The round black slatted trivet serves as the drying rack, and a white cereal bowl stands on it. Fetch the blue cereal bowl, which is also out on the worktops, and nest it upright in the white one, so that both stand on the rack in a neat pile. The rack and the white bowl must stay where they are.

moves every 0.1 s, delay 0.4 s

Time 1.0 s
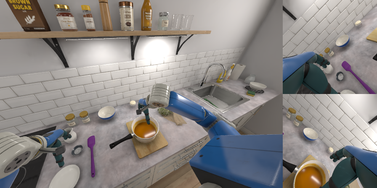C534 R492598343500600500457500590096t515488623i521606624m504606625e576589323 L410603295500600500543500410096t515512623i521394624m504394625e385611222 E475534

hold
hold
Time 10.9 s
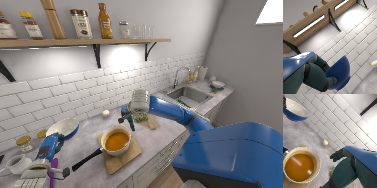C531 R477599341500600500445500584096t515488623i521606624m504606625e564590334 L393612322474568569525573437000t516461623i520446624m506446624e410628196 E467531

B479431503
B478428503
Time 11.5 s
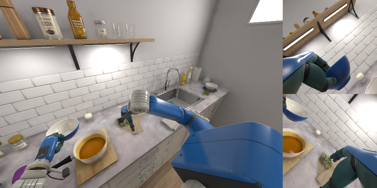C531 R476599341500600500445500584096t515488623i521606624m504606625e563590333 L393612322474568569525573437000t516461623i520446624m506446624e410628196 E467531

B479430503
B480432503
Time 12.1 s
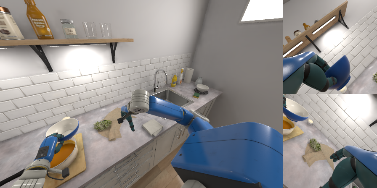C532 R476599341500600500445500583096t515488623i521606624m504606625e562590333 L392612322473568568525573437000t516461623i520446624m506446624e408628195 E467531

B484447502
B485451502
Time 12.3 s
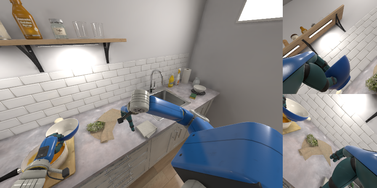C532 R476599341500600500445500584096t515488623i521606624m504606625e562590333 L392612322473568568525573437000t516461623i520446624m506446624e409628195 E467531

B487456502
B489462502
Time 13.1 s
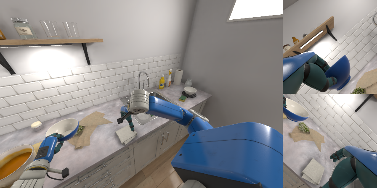C532 R475599341500600500445500583096t515488623i521606624m504606625e560590333 L392612321473568568524573437000t516461623i520446624m506446624e407628195 E467531

B502496498
B504491494
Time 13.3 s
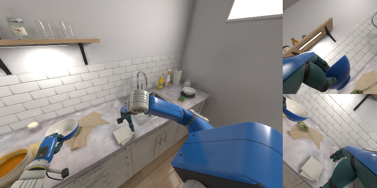C532 R475599341500600500445500583096t515488623i521606624m504606625e560590332 L392612321473568568525573437000t516461623i520446624m506446624e407627194 E467531

B507484490
B509477486
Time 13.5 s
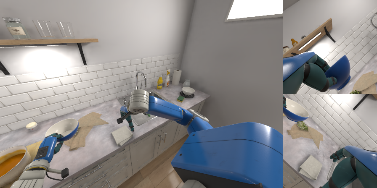C532 R475599341500600500445500583096t515488623i521606624m504606625e560590333 L391612321473568568525573437000t516461623i520446624m506446624e407627194 E467531

B512471483
B514466479
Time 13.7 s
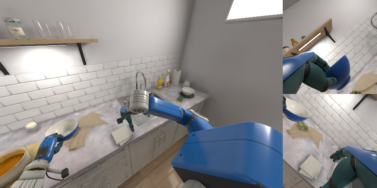C531 R475598341500600500445500583096t515488623i521606624m504606625e561590333 L392612322473568569525574437000t516461623i520446624m506446624e408628195 E467531

B516461476
B517456473
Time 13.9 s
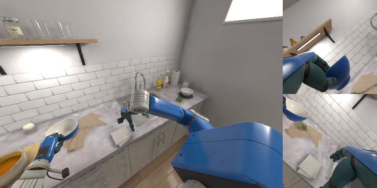C531 R477598342501600500445500584096t515488623i521606624m504606625e565590335 L393612322474568569525574437000t516461623i520446624m506446624e411628197 E467531

B519451470
B521448467
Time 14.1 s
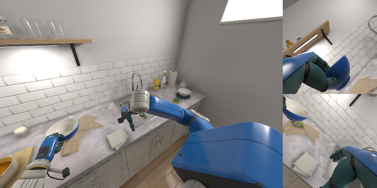C531 R477598342501600500445500584096t515488623i521606624m504606625e565590335 L393612323474568569525574437000t516461623i520446624m506446624e411628198 E467531

B522444464
B523440462
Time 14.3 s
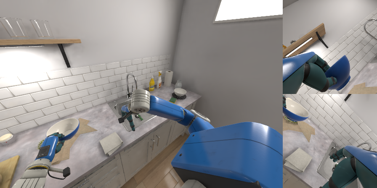C531 R477599342500600500445500584096t515488623i521606624m504606625e564590334 L393612323474568569525574437000t516461623i520446624m506446624e410628197 E467531

B525436460
B525434459
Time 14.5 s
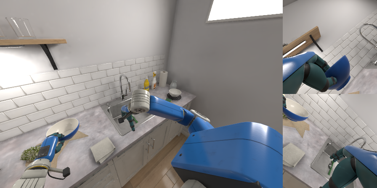C531 R477599342500600500445500584096t515488623i521606624m504606625e564590334 L393612322474568569525574437000t516461623i520446624m506446624e410628197 E467531

B526431457
B527430457
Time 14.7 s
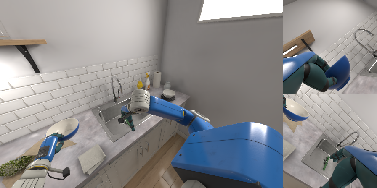C531 R477599341500600500445500584096t515488623i521606624m504606625e564590334 L393612322474568569525574437000t516461623i520446624m506446624e410628196 E467531

B527430457
B527429456
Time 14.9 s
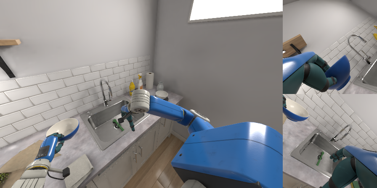C531 R477599341500600500445500584096t515488623i521606624m504606625e564590333 L393612322474568569525573437000t516461623i520446624m506446624e410628196 E467531

B526431456
B527431457
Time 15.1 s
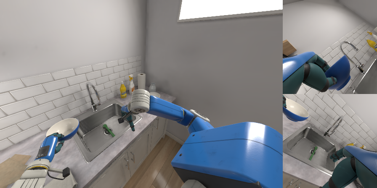C531 R477599341500600500445500584096t515488623i521606624m504606625e564590333 L393612322474568569525573437000t516461623i520446624m506446624e410628196 E467531

B527431457
B525434459
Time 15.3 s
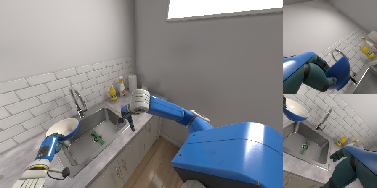C531 R476599341500600500445500584096t515488623i521606624m504606625e563590333 L393612322473568569525573437000t516461623i520446624m506446624e410628196 E467531

B524437461
B523440463
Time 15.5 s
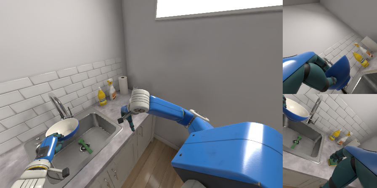C532 R476599341500600500445500583096t515488623i521606624m504606625e563590332 L393612322473568568525573437000t516461623i520446624m506446624e409628195 E467531

B522443464
B521447467
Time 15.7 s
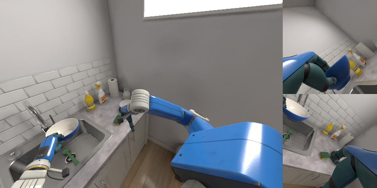C532 R476599341500600500445500583096t515488623i521606624m504606625e563590333 L393612322473568568525573437000t516461623i520446624m506446624e409628195 E467531

B519452470
B517457473
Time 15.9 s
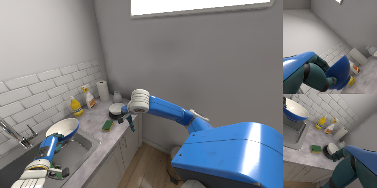C532 R476599341500600499445500584096t515488623i521606624m504606625e562590332 L392612321473568568525573437000t516461623i520446624m506446624e409628194 E467531

B515462475
B514467479
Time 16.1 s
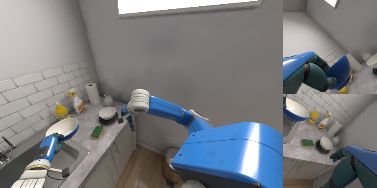C532 R476599341500600499445500584096t515488623i521606624m504606625e562590332 L392612321473568568525573437000t516461623i520446624m506446624e408628194 E467531

B512472483
B509479487
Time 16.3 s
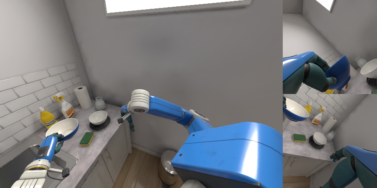C532 R476599341500600499445500583096t515488623i521606624m504606625e561590332 L392612321473568568525573437000t516461623i520446624m506446624e408628195 E467531

B506485490
B503491494
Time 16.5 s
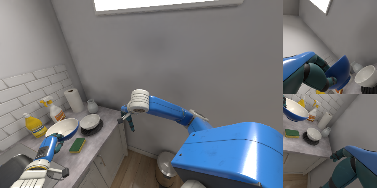C532 R476599341500600499445500583096t515488623i521606624m504606625e561590332 L392612321473568568525573437000t516461623i520446624m506446624e408628194 E467531

hold
hold
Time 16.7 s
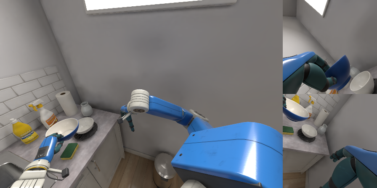C532 R475599341500600499445500583096t515488623i521606624m504606625e561590332 L392612321473568568525573437000t516461623i520446624m506446624e408628194 E467531

hold
hold
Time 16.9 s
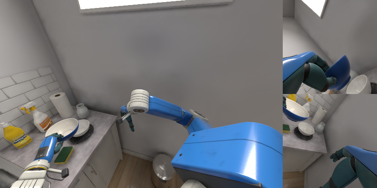C532 R475599340500600499445500583096t515488623i521606624m504606625e560590332 L392612321473568568525573437000t516461623i520446624m506446624e407627193 E467531

hold
hold
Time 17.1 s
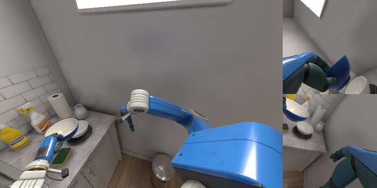C532 R475599340500600499445500583096t515488623i521606624m504606625e560590332 L392612321473568568525573437000t516461623i520446624m506446624e407627194 E467531

hold
hold
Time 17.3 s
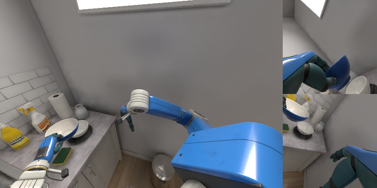C531 R475598341500600500445500583096t515488623i521606624m504606625e561590333 L392612321473568569525574437000t516461623i520446624m506446624e408628195 E467531

hold
hold
